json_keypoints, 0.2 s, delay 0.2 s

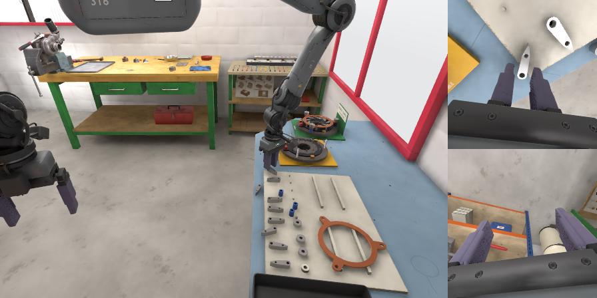R 307 -243 259, 0 0 -100, 0 100 0, 94. L 26 418 41, 0 0 -100, 31 -95 0, 26. Base. Camera 753 -5 613, -82 25 -52, 30 95 -1
{"right": {"points": [307.5, -243.0, 378.9, 307.3, -300.0, 258.9, 307.4, -186.0, 258.9]}, "left": {"points": [26.6, 418.4, 160.6, 33.7, 396.4, 40.6, 19.3, 440.5, 40.6]}, "base": [0.0, 0.0, 0.000]}

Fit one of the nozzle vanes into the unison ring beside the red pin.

{"right": {"points": [307.5, -242.8, 378.9, 307.4, -299.8, 258.9, 307.5, -185.8, 258.9]}, "left": {"points": [26.5, 418.0, 151.2, 33.6, 396.0, 31.2, 19.1, 440.1, 31.2]}, "base": [-0.1, 0.0, 0.000]}
